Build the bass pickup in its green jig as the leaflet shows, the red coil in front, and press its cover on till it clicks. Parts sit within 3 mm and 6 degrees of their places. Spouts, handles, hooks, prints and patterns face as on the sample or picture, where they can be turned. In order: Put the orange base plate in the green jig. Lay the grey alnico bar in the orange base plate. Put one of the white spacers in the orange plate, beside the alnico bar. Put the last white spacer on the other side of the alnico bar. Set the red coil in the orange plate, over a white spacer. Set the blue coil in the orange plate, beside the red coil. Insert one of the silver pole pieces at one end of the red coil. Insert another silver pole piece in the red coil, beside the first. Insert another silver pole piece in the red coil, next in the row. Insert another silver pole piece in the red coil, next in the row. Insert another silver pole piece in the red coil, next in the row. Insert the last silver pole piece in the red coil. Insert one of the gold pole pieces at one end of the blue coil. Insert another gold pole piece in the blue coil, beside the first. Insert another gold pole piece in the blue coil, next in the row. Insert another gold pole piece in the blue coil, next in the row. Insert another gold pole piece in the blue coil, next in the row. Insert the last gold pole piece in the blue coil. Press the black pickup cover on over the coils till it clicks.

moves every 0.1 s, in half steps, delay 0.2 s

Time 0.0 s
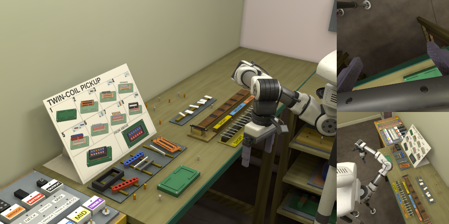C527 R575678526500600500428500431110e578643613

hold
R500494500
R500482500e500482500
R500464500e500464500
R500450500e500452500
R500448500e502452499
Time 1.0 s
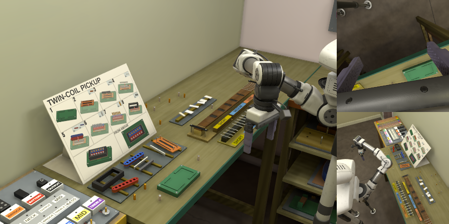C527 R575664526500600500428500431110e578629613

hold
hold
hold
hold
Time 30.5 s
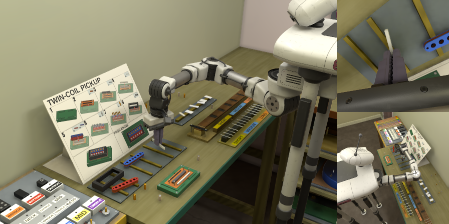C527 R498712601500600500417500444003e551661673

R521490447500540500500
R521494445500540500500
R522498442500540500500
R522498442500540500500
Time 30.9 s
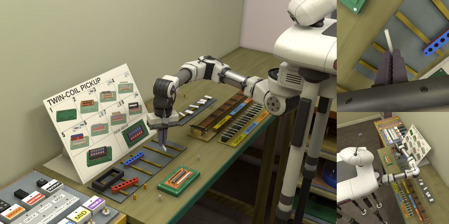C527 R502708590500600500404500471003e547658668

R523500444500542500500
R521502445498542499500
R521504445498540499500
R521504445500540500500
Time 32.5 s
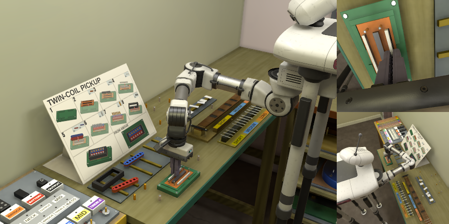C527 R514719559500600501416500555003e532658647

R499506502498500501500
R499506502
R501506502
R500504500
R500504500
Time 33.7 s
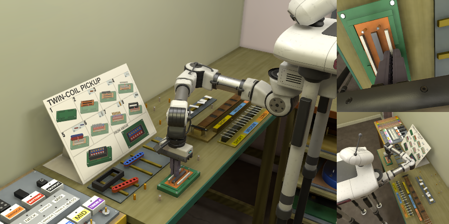C527 R514720560500600500416500555003e533658648

R500502500
hold
hold
R500502500500500500510
R500502500500500500506
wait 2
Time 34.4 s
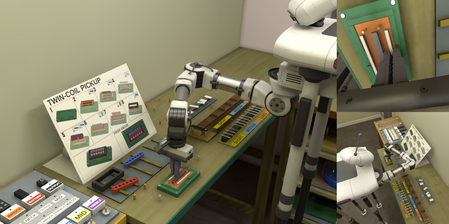C527 R514720560500600500416500555003e533658648

R501492498
R501478498500502500500
R486462495500506500500
R462446489500512500500
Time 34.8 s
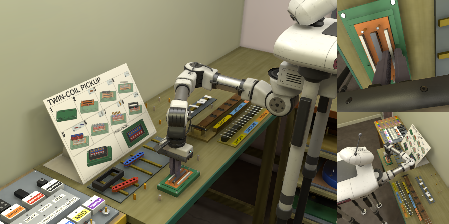C527 R514719560500600500416500555008e533658648

R436448478500514500524
R411464470500516500500
R398484465500518500500
R392494466500518500500
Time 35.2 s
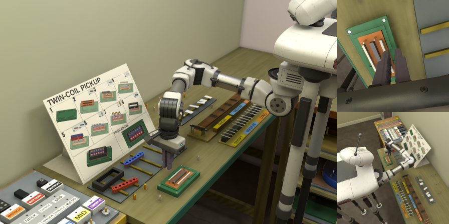C527 R504710557500600500421500562008e531653644

R394502466501518502500
R398510467501516502500
R414522471501514502500
R435534480501512502500
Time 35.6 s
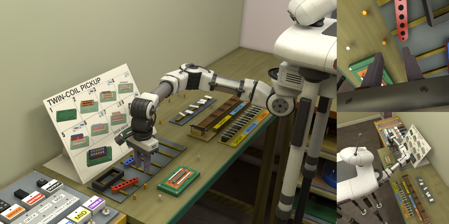C527 R482708549501600500430500571032e527653630

R460538488501510502500
R480532495501506502500
R493520498
R500510500
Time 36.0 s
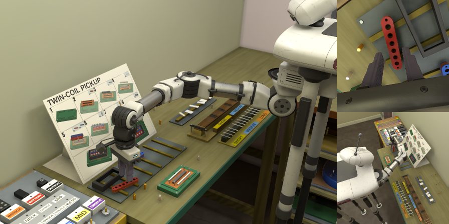C527 R471715546501600501436500577032e524656618

hold
hold
hold
R500512500
R500524500
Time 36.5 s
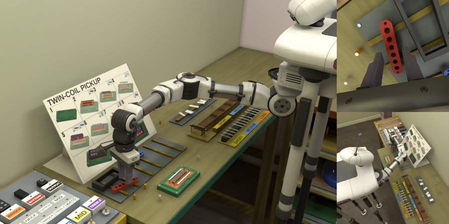C527 R470717546500600501436500577032e524658618

R500526500
R500518500
hold
hold
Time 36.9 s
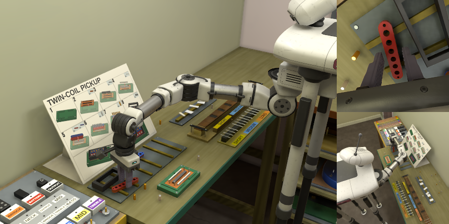C527 R470721546500600501436499577032e524659618

R500500500
R500500500500500500482
hold
hold
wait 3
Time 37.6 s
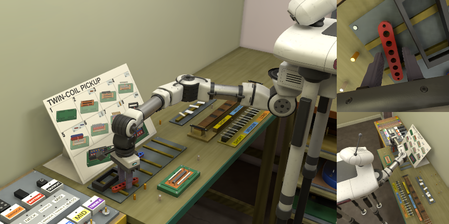C527 R470721546500600501436499577021e524660618

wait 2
R500494500500500500494
R500482500
R506462500500498500500
R522442505500492500500
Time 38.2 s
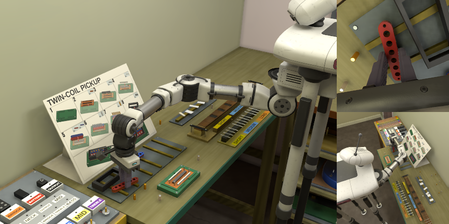C527 R470721546500600501436499577020e524660618

R546438511500488500500
R572452516500486500500
R592472519499484498500
R603488522499484498500e517494564
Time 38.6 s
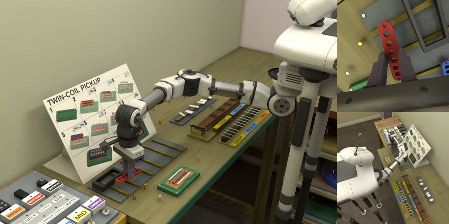C527 R475711547500600501433499574020e525654622

R605496522501486498500e518498559
R605500522501486498500e515502550
R601502521499484498500
R596510520499486498500
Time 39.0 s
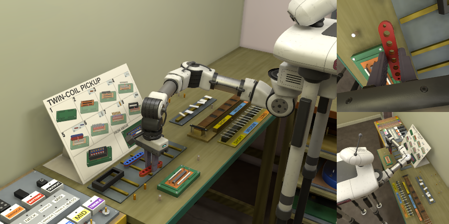C527 R495707551500600500425499566020e528652635

R581518518499488498500
R561524513500490500500
R537528507500492500500
R517526502
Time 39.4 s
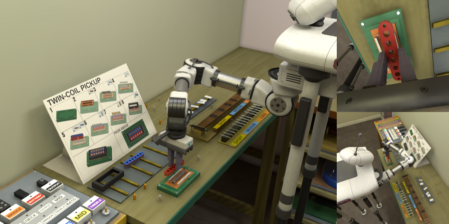C527 R514709555500600500419500558020e531652643

R504518501
R500510500
hold
hold
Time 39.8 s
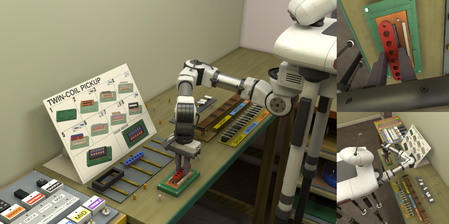C527 R519714556500600500417500555020e532655645

hold
R500502500
R502504499502498499500
R502506499
R502508499
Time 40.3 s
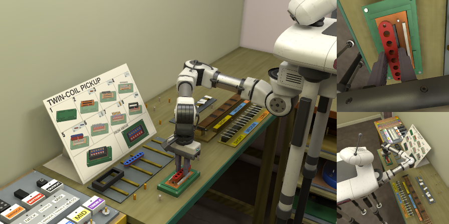C527 R520715556500600501416500555020e532655645

R500510500
R500510500
R500510500
R500508500
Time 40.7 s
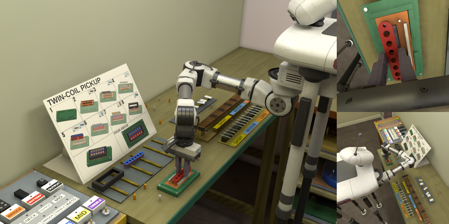C527 R520716556500600501416499555020e531655645

R500506500
hold
hold
R500502500499500498510
R500502500499500498506
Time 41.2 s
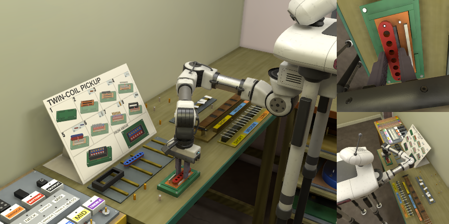C527 R520718556500600501416499555020e531656645

hold
hold
hold
hold
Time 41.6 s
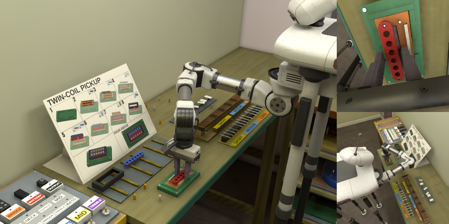C527 R520718556501600500416500555030e531657645

R500498500
R500486500
R497474503
R479462516500502500500
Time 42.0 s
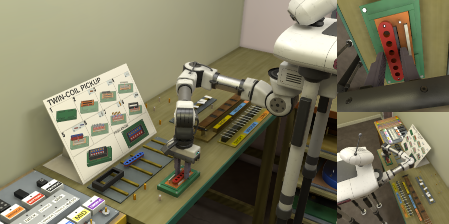C527 R520718556501600501416500555026e531657645

R456458530500504500507
R433466545
R417480555500504500500
R410492559
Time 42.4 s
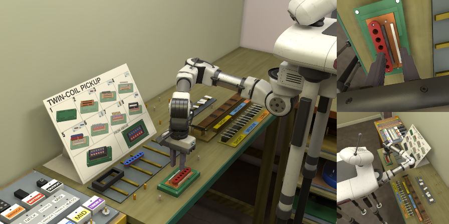C527 R512709561501600501417500556026e533653648

R410498559501504502500
R410500559
R412502558501504502500e502514506
R417510555e498516501
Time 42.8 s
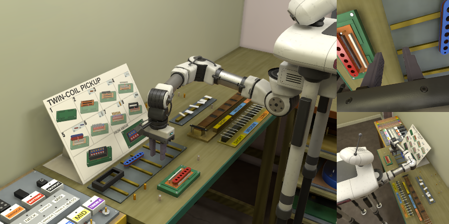C527 R495708572501600500419500558033e535653652

R424518549500504500500
R442526538
R461532525
R480532511
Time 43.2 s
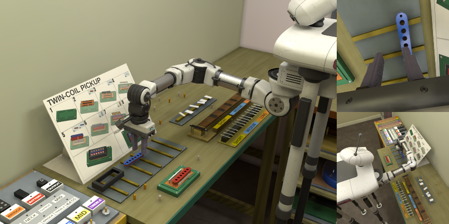C527 R479711583501600500420501560033e536655653

R493524504
R498512501501502502500
hold
hold
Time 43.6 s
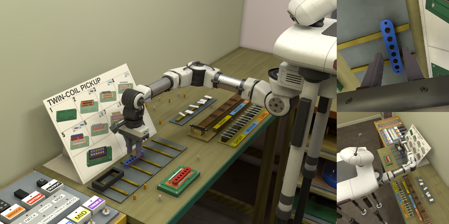C527 R475717585501600501420500560033e535659652

hold
R500510500
R500520500
R500522500
R502514499
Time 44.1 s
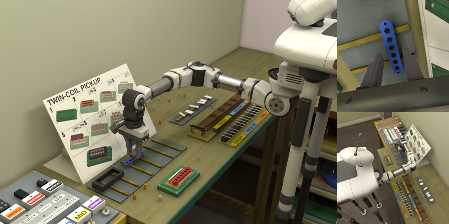C527 R475717585500600501421500561033e535659652

R502506499
R500502500
hold
R500500500500500500482
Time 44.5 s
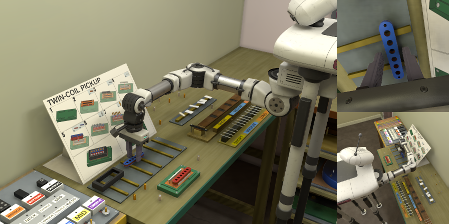C527 R475720585500600501421500561033e535660653

hold
hold
hold
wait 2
R500494500
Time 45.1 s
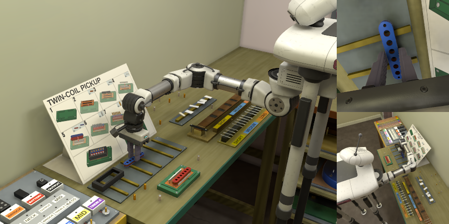C527 R475720585500600501421500561020e535661653

R500482500500500500493
R505464497500498500504
R516444490
R537440476500498500500
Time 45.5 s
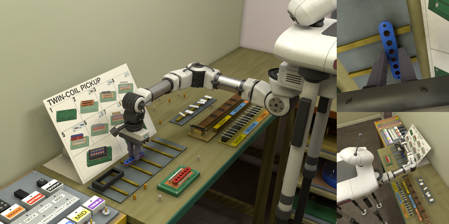C527 R475719585500600501421500561020e535660653

R560450459500496500500
R577470449
R585486445499496498500
R589496444499496498500
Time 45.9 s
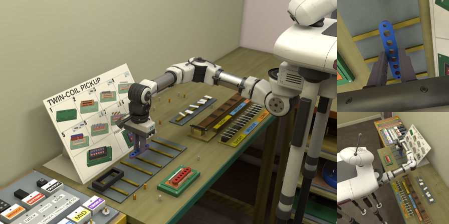C527 R484707579500600501419499559020e536653653

R586500442e493500487
R584504443500498500500
R577510449499496498500
R565516458
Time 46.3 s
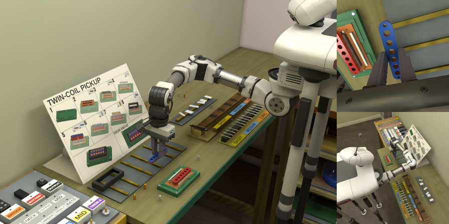C527 R500706569500600501418499557020e535652651

R550524468499498498500
R530526480500498500500
R512524491
R503518497
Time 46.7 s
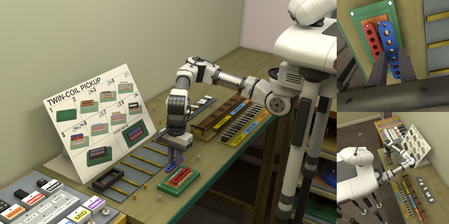C527 R514709560500600501417500556020e533652647

R500510500
hold
hold
R500500500
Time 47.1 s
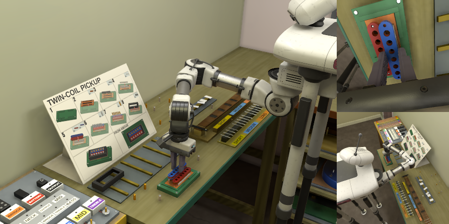C527 R515713558500600501417500555020e532654647

R498504501
R499506502
R500506500
R500506500
R500508500
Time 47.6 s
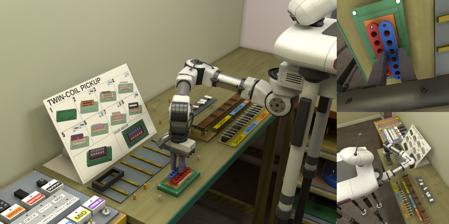C527 R515714559500600501417500555020e533654647

R500508500
hold
R500502500
hold
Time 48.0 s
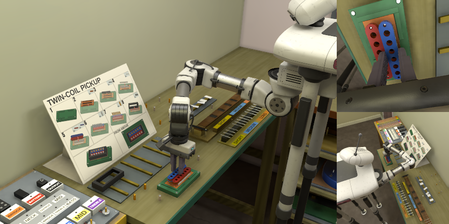C527 R515716559500600501417500555020e532655647

hold
R500500500500500500510
R500500500500500500506
hold
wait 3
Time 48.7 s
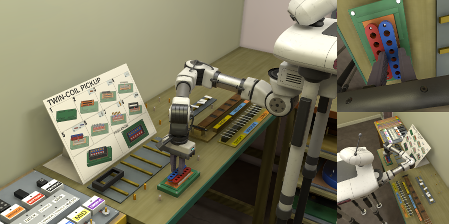C527 R515716559500600501417500555025e532655647

R500498500
R500488500
R497476495
R485466475
R474466447500500500495
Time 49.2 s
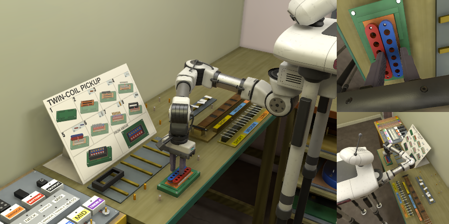C527 R515715559500600501417500555026e532655647

R462476425
R454490413
R454506413
R458518420
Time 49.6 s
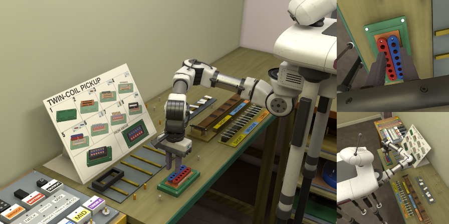C527 R509708547500600501417500555021e527652632

R468532442
R478540464
R490536484e495524481
R497524495e497522497
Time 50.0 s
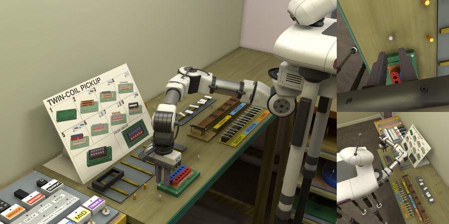C527 R502712533501600501417500555021e524653620

R499512498e498514501
Re500500500
hold
hold
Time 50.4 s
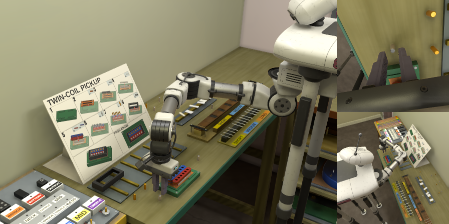C527 R500717531500600501417500555021e524657618

hold
hold
R500512500
R500520500
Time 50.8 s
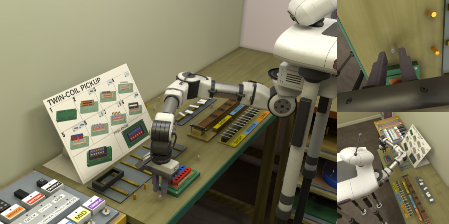C527 R501717531500600501417500555021e524657618

R500520500
R500512500
R501508502
hold
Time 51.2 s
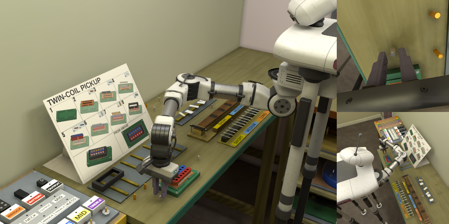C527 R501721531500600501417500555021e524659618

hold
R500500500500500500479
hold
hold
hold
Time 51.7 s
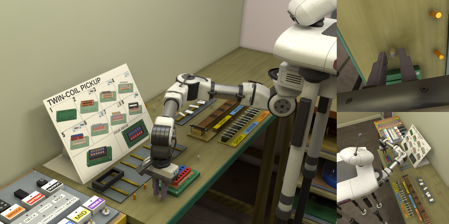C527 R501721531500600501417500555021e524659618

hold
hold
R500496500
R500486500
R501470502
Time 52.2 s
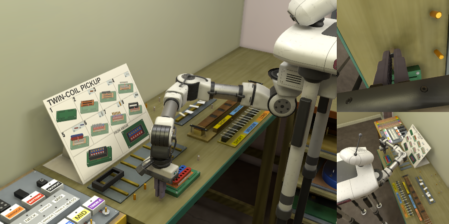C527 R501721531500600501417500555006e524659618

R506446507
R515426519
R532430543
R549448568
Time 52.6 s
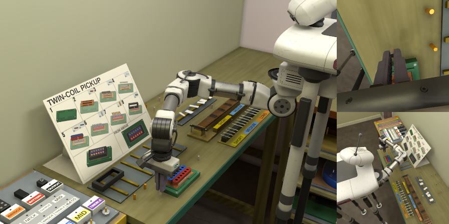C527 R502711533500600501417499555006e524654620

R561472583
R567490588
R564502587e531504587
R558510580e532512583
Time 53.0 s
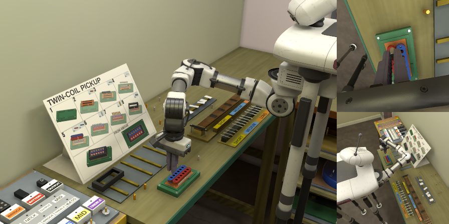C527 R512704546499600500417499555006e528649632

R548518566
R537524548
R519526526
R507524511
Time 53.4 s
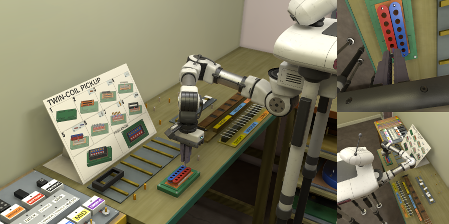C527 R524707562500600500417500555006e535651651

R501516502
R500508500500498500500
hold
hold
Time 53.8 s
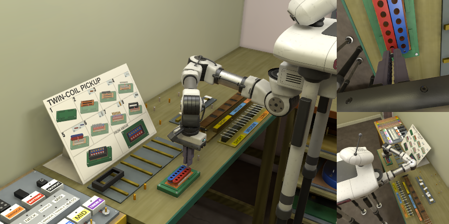C527 R525710564500600501417500555006e536653653

hold
R500502500
R500504500
R500506500500502500500
R500508500
R500512500
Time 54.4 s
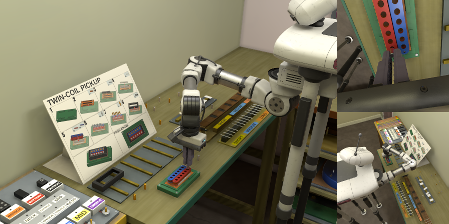C527 R525711564500600501416500554006e536653653

R500512500
R500512500
R500516500
R500518500
